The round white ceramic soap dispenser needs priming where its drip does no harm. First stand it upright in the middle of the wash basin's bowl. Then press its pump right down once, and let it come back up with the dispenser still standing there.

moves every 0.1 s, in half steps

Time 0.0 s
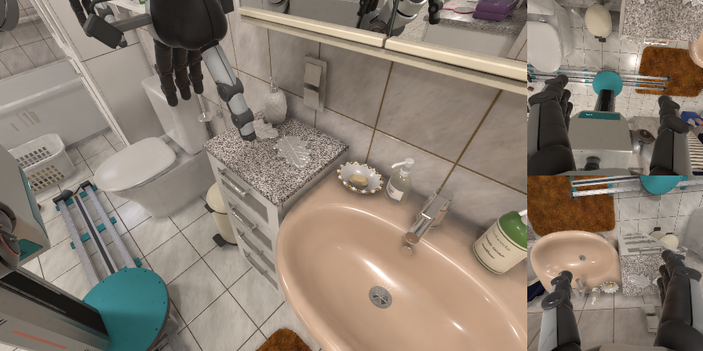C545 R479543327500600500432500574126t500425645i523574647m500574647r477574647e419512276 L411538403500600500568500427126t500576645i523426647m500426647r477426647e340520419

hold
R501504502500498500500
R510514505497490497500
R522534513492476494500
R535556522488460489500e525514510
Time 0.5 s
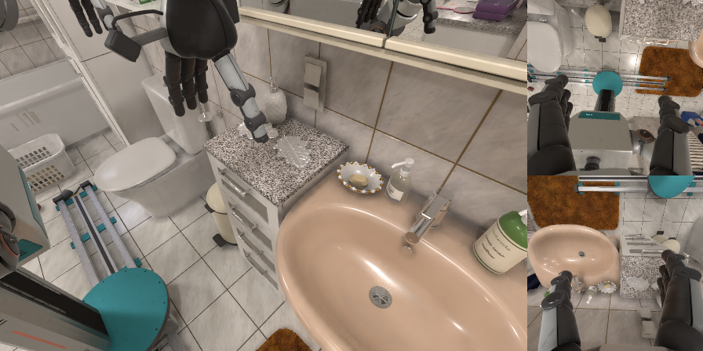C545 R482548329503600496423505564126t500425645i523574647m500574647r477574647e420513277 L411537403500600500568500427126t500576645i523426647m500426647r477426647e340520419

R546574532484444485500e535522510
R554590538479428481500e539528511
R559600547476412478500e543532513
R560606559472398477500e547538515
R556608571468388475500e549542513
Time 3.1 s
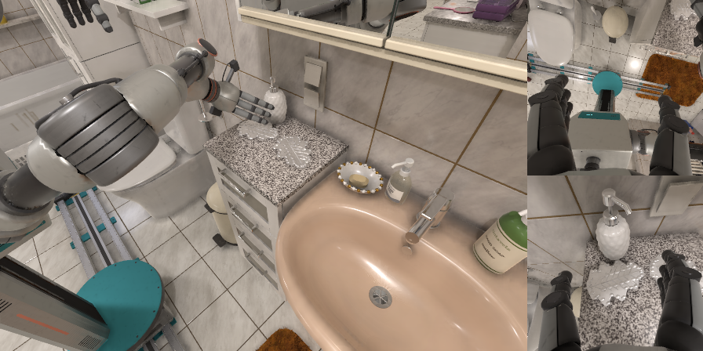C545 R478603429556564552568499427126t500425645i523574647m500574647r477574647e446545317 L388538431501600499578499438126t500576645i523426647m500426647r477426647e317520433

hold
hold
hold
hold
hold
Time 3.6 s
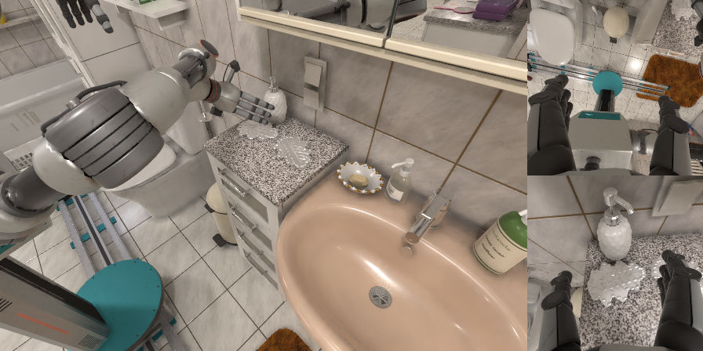C545 R480604428556564552568500427126t500425645i523574647m500574647r477574647e446545317 L390538429500600500578500438126t500576645i523426647m500426647r477426647e317520433

hold
hold
hold
hold
R508504509t500503500i500497500m500497500r500497500
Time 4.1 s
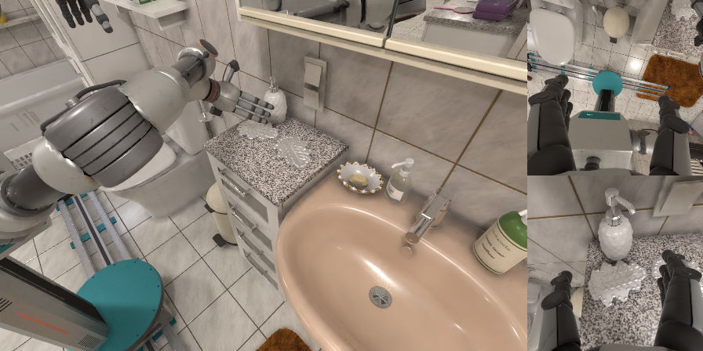C545 R479604428556564552569500427126t500425645i523574647m500574647r477574647e446545317 L389538429500600500578500438126t500576645i523426647m500426647r477426647e317520433

R521510519t500509500i500491500m500491500r500491500
R538516528t500512500i500488500m500488500r500488500
R548520537t500510500i500489500m500489500r500489500
R551524540t500508500i500496500m500496500r500496500
R548522540t500506500i500496500m500496500r500496500
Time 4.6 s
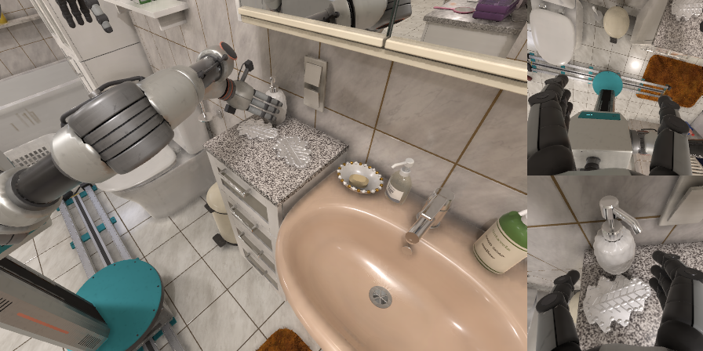C545 R490608436556565552568500427106t500437646i523561647m500561647r477561647e448548326 L389538429500600500578500438126t500576645i523426647m500426647r477426647e316520433

R543518534502502499500t500501500i500499500m500499500r500499500
R535514528t500507502i500492501m500492501r500493501
R524510519t500499499i500498500m500498500r500498500e506520522
R515506514t500502500
Rt500515500i500494500m500494500r500493500
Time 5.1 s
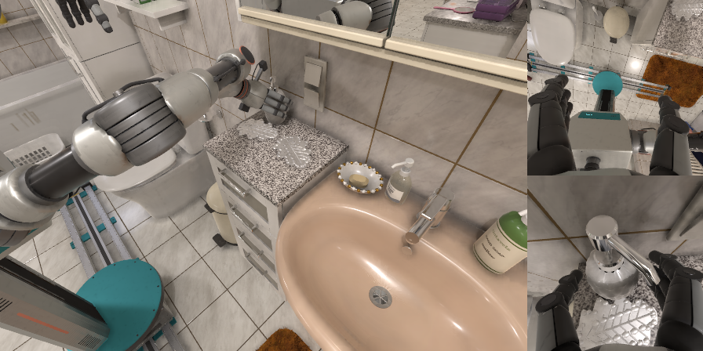C545 R498612443556564552568500427098t500441646i523556647m500556647r477557647e449553334 L389538429500600500578500438126t500576645i523426647m500426647r477426647e316520433

R501500502t500500499i500501499m500501499r500501499
R502500499t500509500i500495500m500495500r500496500
Rt500494498i500503499m500503499r500504499
Rt500495499
hold
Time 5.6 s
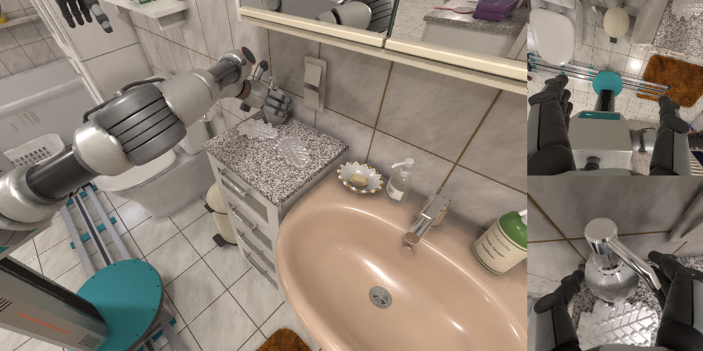C545 R498612443556564552568500427094t500444645i523555646m500555646r477556646e449553334 L389538429500600500578500438126t500576645i523426647m500426647r477426647e317520433

Rt500504500i500494500m500494500r500494500
Rt500511500i500487500m500487500r500487500
Rt500513500i500487500m500487500r500487500
Ri500487500m500488500r500488500
Ri500488500m500488500r500488500
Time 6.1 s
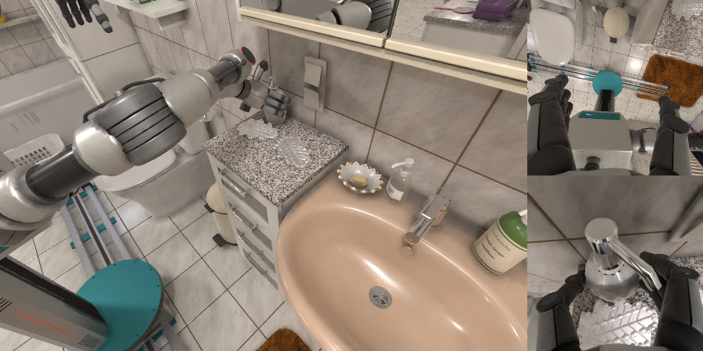C545 R498612443556564552568500427071t500453645i523541646m500542646r477542646e449553334 L389538429500600500578500438126t500576645i523426647m500426647r477426647e317520433

Rt500496500i500499500m500499500r500499500
Rt500507500i500498500m500496500r500497500
Rt500521498i500493499m500491499r500492499
Rt500529495i500488498m500487498r500487498
Rm500486498r500487498
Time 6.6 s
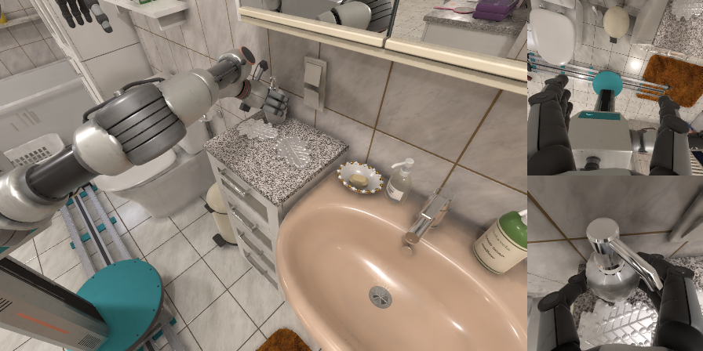C545 R498612443556564552568500427067t500456645i523536646m500540646r477539646e449553334 L389538429500600500578500438126t500576645i523426647m500426647r477426647e316520433

Rt500532493i500483498m500478497r500479497
Ri500482497m500477496
hold
Rt500532493i500484497
hold
R497494497
R493482492
R486470478
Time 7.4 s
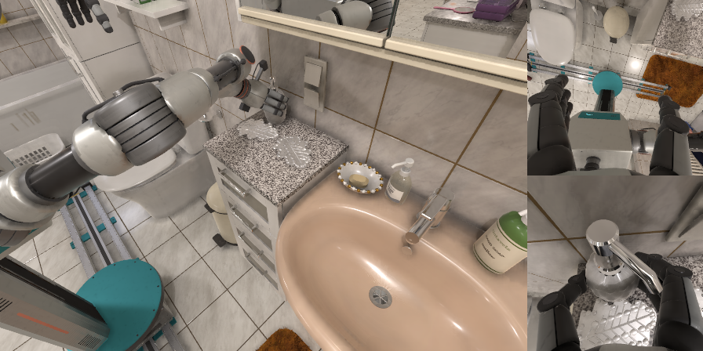C545 R498611443556564552568500426066t500455645i523535646m500539647r477538647e448552333 L390538429500600500578500438126t500576645i523426647m500426647r477426647e317520433

R476464460
R472468437
R472480416
R476488402e502508395
R482492397
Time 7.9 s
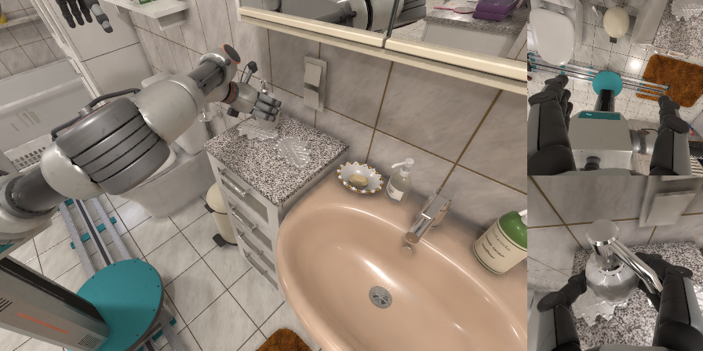C545 R491605424557564552568500427066t500455645i523535646m500539647r477538647e448549313 L389538429500600500578500438126t500576645i523426647m500426647r477426647e317520433

R488492394498500501500
R495492393
R505494395498502501500
R513496396498506501500
R520496398500512500500
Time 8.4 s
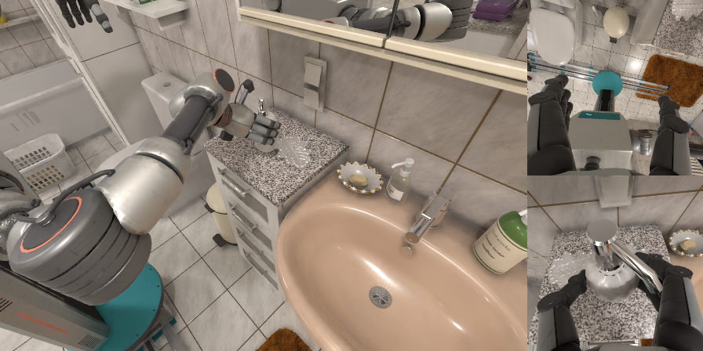C545 R491603395557564551566500425066t500455645i523535646m500539647r477538647e446562283 L389538429500600500578500438126t500576645i523426647m500426647r477426647e316520433

R527496400500516500500
R535496403498520501500
R542498405498522501500
R546498407498524501500
R549498407498526501500
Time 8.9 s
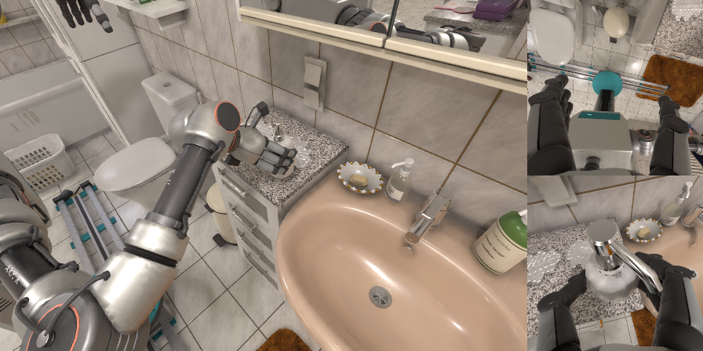C545 R501603369565565540552500415066t500455645i523535646m500539647r477538647e441584268 L389538429500600500578500438126t500576645i523426647m500426647r477426647e316520433

R550500409499528498500e487558482
R552504410499528498500e486550483
R552512410498528501500
R553518414498528501500
R555528417497530500500
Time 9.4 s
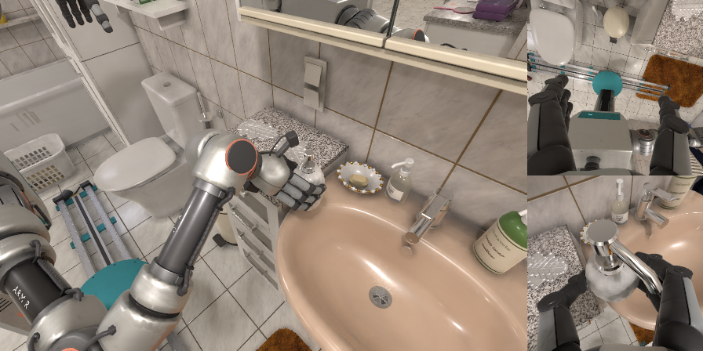C545 R516606344572566522530500404066t500455645i523535646m500539647r477538647e437599263 L389538429500600500578500438126t500576645i523426647m500426647r477426647e317520433

R557538422499528498500
R555546426499526498500
R553552430497526500500
R553558436498524501500
R554562440500520500500
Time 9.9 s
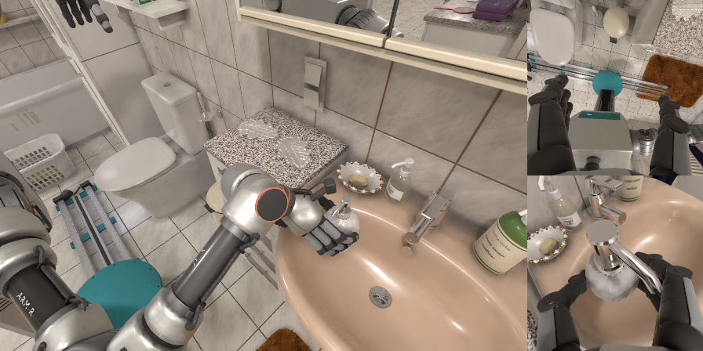C545 R531620324575566504506499400066t500455645i523535646m500539647r477538647e435606262 L390538429500600500578500438126t500576645i523426647m500426647r477426647e317520433

R548560445499516498500
R540550452499512498500
R531536462499508498500
R520524474
R511512485
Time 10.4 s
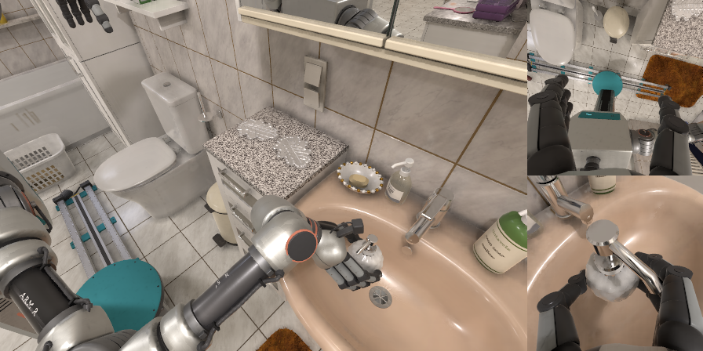C545 R541633313575566497497499400066t500455645i523535646m500539647r477538647e434608262 L390538429500600500578500438126t500576645i523426647m500426647r477426647e317520433

hold
hold
R498496501
hold
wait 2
R500494500
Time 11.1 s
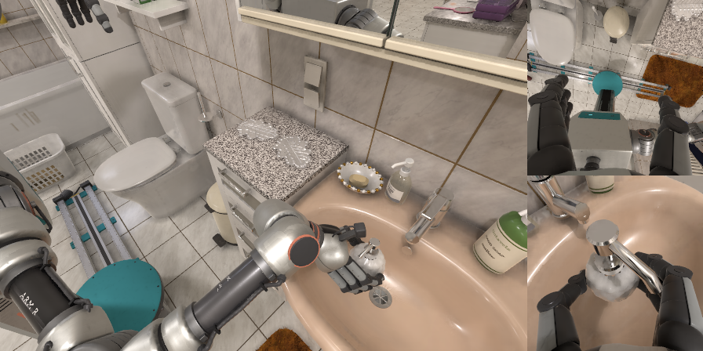C545 R542634312575566496496498400066t500455645i523535646m500539647r477538647e434609262 L390538429500600500578500438126t500576645i523426647m500426647r477426647e317520433

hold
R498496501
hold
hold
R509506495
R521518490
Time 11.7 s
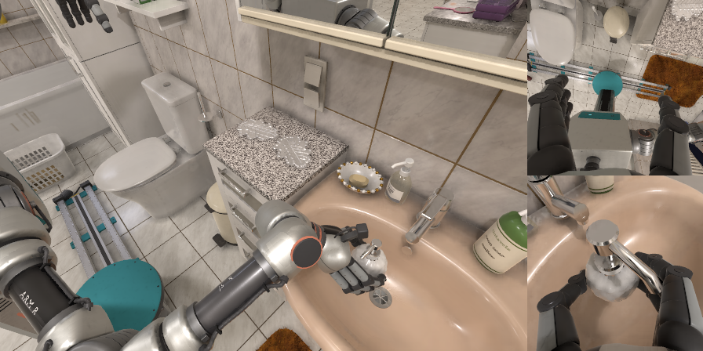C545 R544635311575566496496498400066t500455645i523535646m500539647r477538647e435608262 L389538429500600500578500438126t500576645i523426647m500426647r477426647e317520433

R534534484501500502500e512476508
R543548479500500503500e516468512
R543554479
R537558481498500501500
R524552485
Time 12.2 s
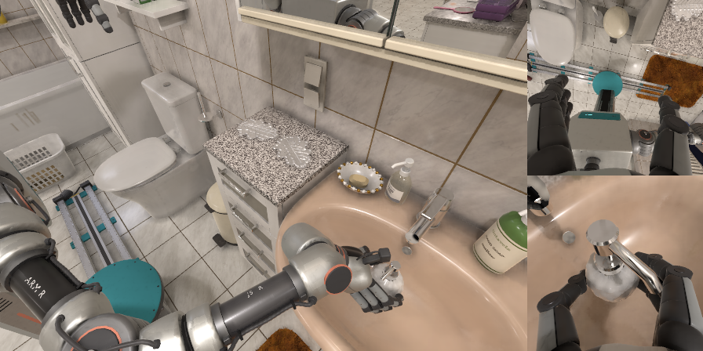C545 R554649306574567496496497400066t500455645i523535646m500539647r477538647e439601266 L390538429500600500578500438126t500576645i523426647m500426647r477426647e316520433

R513544491
R504534499
R500520500
R497514500
R498510501
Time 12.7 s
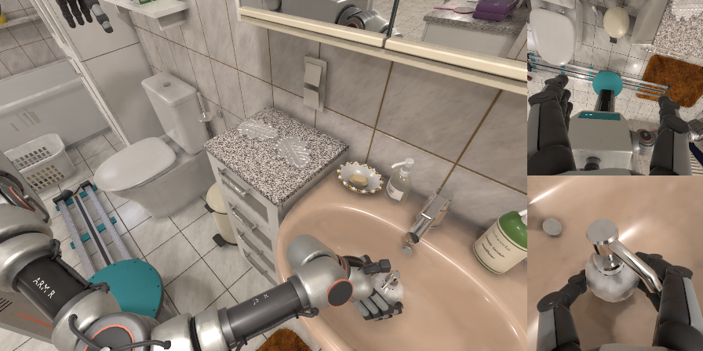C545 R555657306574567496496498400066t500455645i523535646m500539647r477538647e440606269 L389538429500600500578500438126t500576645i523426647m500426647r477426647e316520433

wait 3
Rt500517498i500492499m500489499r500490499
Rt500499500i500499500m500499500r500499500
R500502500i500501500m500501500r500501500
Rt500499500i500502500m500502500r500502500
R500500500t500499500i500502500m500502500r500502500
R500498500t500498500i500503500m500503500r500503500
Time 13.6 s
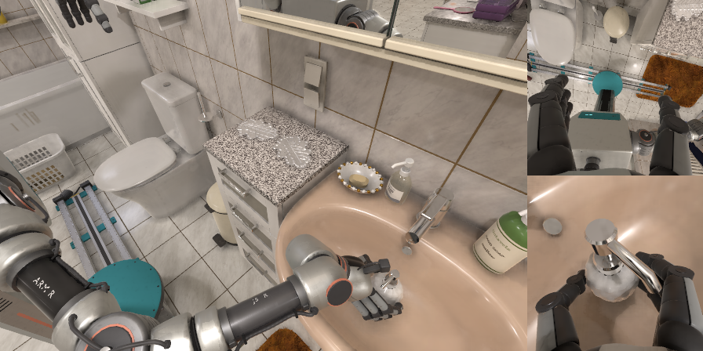C545 R555657306574567496496498400071t500452645i523537646m500541647r477541647e440607269 L389538429500600500578500438126t500576645i523426647m500426647r477426647e316520434

Rt500492500i500513500m500509500r500510500
Rt500486500i500519500m500514500r500515500
Rt500486500i500520500m500517500r500517500
hold
Rt500496500
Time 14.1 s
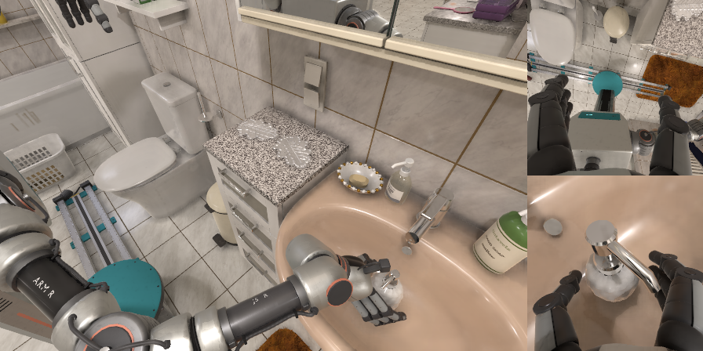C545 R555657306574567496496498400102t500439645i523558647m500558647r477558647e440606269 L389538429500600500578500438126t500576645i523426647m500426647r477426647e316520433

hold
hold
R502502499i500501500
hold
hold
hold
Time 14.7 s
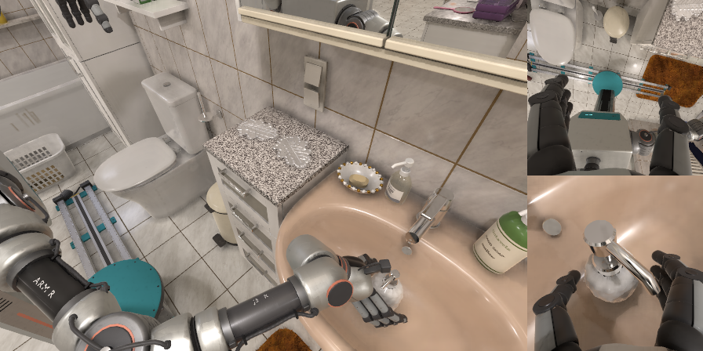C545 R555657306574567496496498400105t500438645i523560647m500560647r477560647e440607269 L389538429500600500578500438126t500576645i523426647m500426647r477426647e316520433

R498488501
R497474500
R496456498
R494442500
R493426501502500499500e494466484
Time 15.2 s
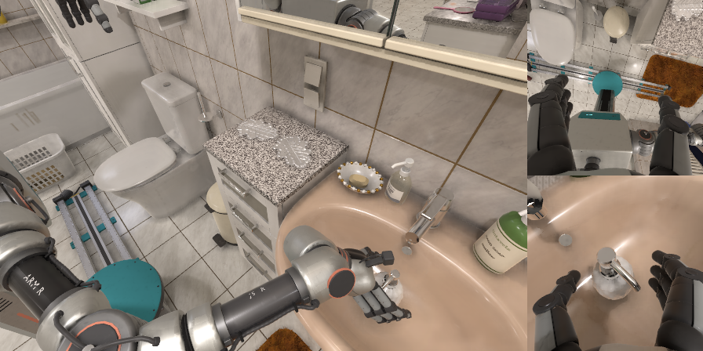C545 R554646305574567496496498400105t500438645i523560647m500560647r477560647e440599267 L389538429500600500578500438126t500576645i523426647m500426647r477426647e316520433

R491416502e491498487
R493410492502500496500e490516488
R496410480503500495500
R502438453
R509474434500502497500
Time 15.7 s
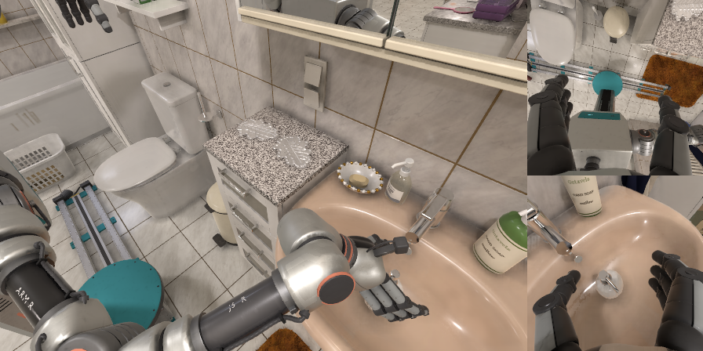C545 R553625299576565498497500400105t500438645i523560647m500560647r477560647e437602263 L389537429500600500578500438126t500576645i523426647m500426647r477426647e316520433

R511510440
R508530461
R504532480
R500526494
R500520500
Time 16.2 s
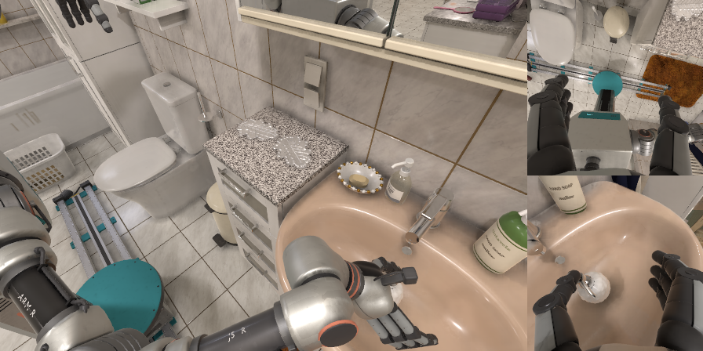C545 R555632291576564497496500400105t500438645i523560647m500560647r477560647e434608262 L389538429500600500578500438126t500576645i523426647m500426647r477426647e316520433

R500518500
R500518500
R500522500
R502522499
R502522499t500501500
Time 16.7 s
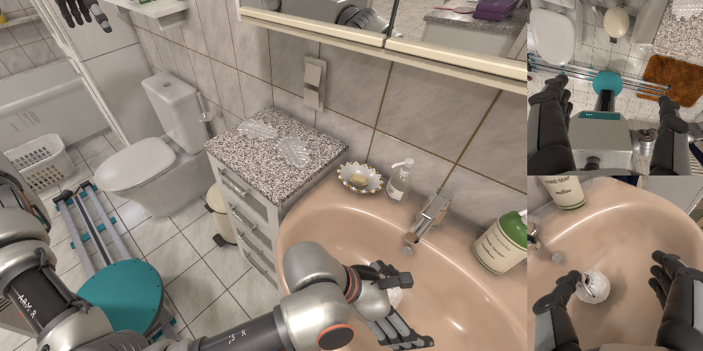C545 R555635291577564498496501400106t500437645i523560647m500560647r477560647e434610262 L389537429500600500578500438126t500576645i523426647m500426647r477426647e316520433

hold
R502514499
hold
hold
hold
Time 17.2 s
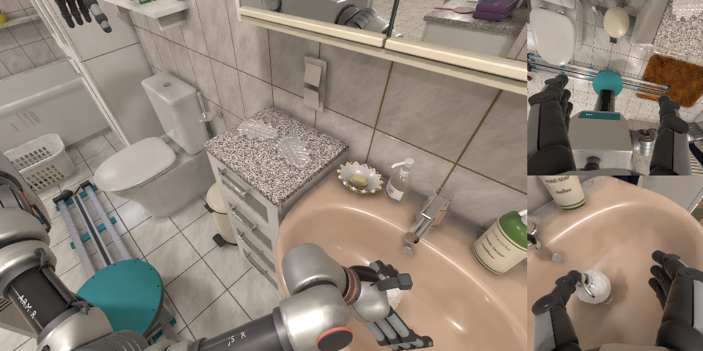C545 R555636291577564498496502400106t500437645i523560647m500560647r477560647e433610262 L389537429500600500578500438126t500576645i523426647m500426647r477426647e316520433

R502502499t500502500
R502490499
R503476500
R502464499
R499450498
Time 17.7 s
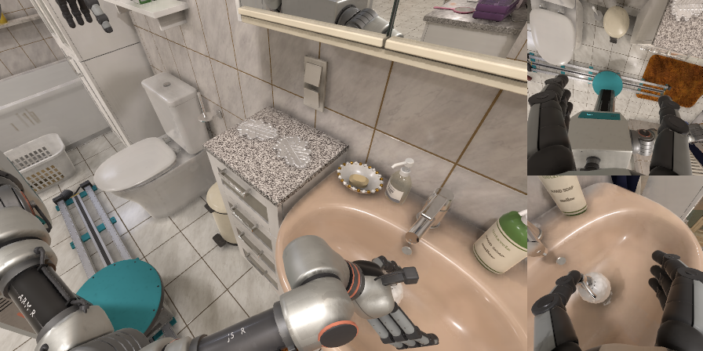C545 R555629291577564497496501400104t500438645i523560647m500560647r477560647e434608262 L389538429500600500578500438126t500576645i523426647m500426647r477426647e316520433

R493436501t500500501
R480428501
R467426502t500499500
R449426502
R436426503
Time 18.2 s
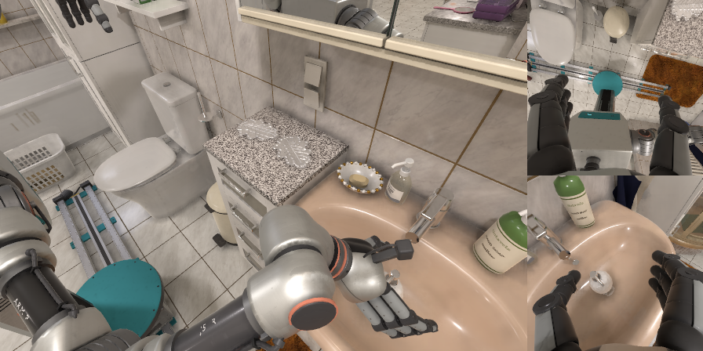C545 R546609292577564497496500400105t500438645i523560647m500560647r477560647e433607261 L389538429500600500578500438126t500576645i523426647m500426647r477426647e317520433

R436432503
R443442502
R459458501
R476476503
R489490502
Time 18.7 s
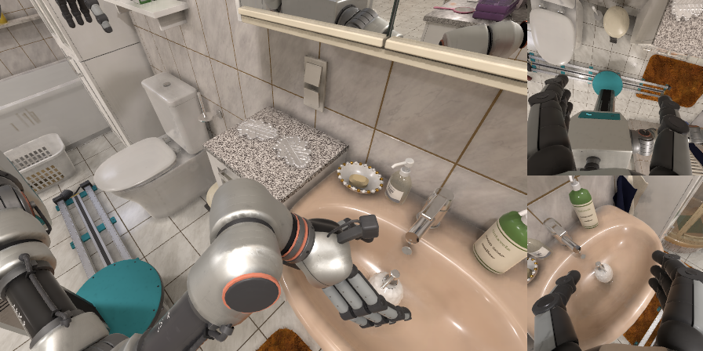C545 R534597292577564497496500400105t500438645i523560647m500560647r477560647e431609259 L389538429500600500578500438126t500576645i523426647m500426647r477426647e317520433

hold
hold
R500500500
hold
hold
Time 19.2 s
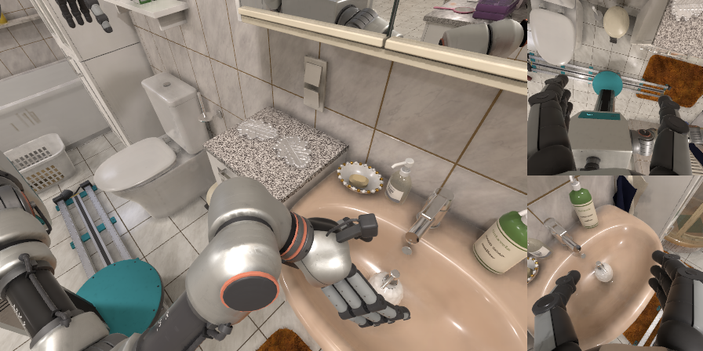C545 R534597292577564497496500400105t500438645i523560647m500560647r477560647e431609259 L389538429500600500578500438126t500576645i523426647m500426647r477426647e316520433

hold
hold
hold
hold
hold
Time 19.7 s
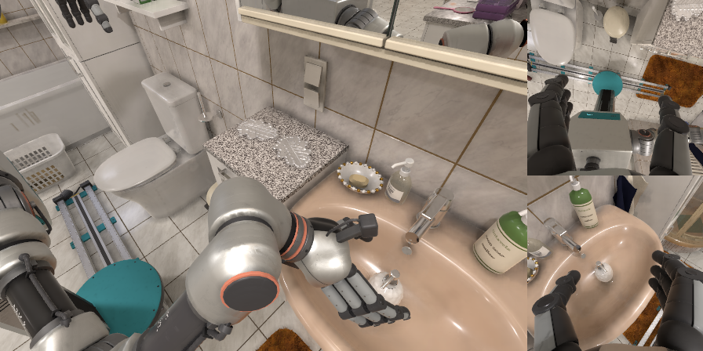C545 R534597292576564497496500400105t500438645i523560647m500560647r477560647e432609259 L389538429500600500578500438126t500576645i523426647m500426647r477426647e316520433

hold
hold
hold
hold
hold
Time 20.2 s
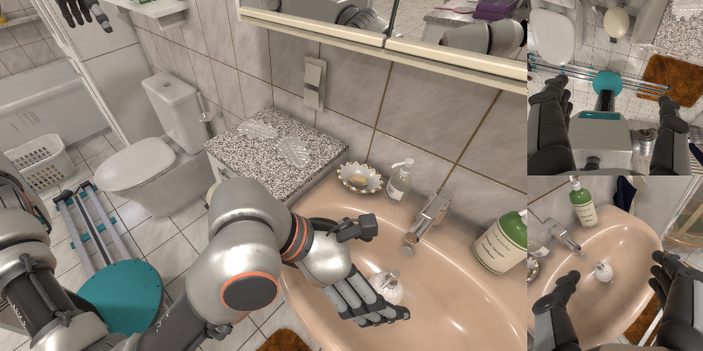C545 R534597292576564497496500400105t500438645i523560647m500560647r477560647e432609259 L389538429500600500578500438126t500576645i523426647m500426647r477426647e316520433

done
